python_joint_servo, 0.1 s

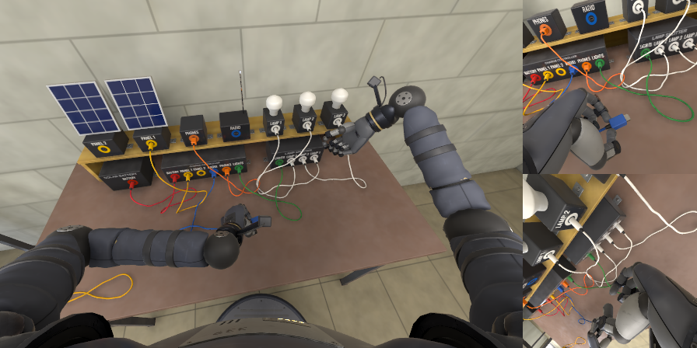R joints 45 37 -26 83 86 -95 97, 565 -181 231, -17 95 -26, 28 -20 -94, 7, tips 18 31 106, 18 63 108, 6 44 74, -10 41 66, -21 39 59. L joints 40 34 -90 128 -4 -89 121, 383 30 64, 15 -39 -91, -93 -36 0, 4, tips 18 -33 106, 18 -60 108, 7 -45 62, -10 -44 56, -22 -42 51. Torso joints 772. Base. Head 0 53. Camera 125 0 656, 61 0 -80, 0 -100 0
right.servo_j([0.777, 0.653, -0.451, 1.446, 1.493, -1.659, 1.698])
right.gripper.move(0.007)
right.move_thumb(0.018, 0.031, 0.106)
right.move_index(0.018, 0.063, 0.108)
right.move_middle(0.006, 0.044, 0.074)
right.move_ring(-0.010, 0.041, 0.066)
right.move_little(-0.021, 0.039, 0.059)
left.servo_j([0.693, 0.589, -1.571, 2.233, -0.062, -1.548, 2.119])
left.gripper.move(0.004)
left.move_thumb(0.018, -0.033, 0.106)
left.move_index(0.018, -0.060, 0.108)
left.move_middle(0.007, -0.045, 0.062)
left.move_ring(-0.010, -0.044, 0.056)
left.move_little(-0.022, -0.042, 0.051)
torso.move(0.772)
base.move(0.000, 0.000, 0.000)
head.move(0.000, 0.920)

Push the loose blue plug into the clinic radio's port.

right.servo_j([0.775, 0.653, -0.451, 1.445, 1.493, -1.658, 1.696])
right.move_middle(0.006, 0.044, 0.075)
left.servo_j([0.691, 0.584, -1.631, 2.130, -0.093, -1.360, 2.073])
left.gripper.move(0.000)
left.move_thumb(0.019, -0.050, 0.096)
left.move_index(0.022, -0.042, 0.096)
left.move_ring(-0.010, -0.043, 0.055)
torso.move(0.773)
base.move(0.000, 0.000, -0.001)
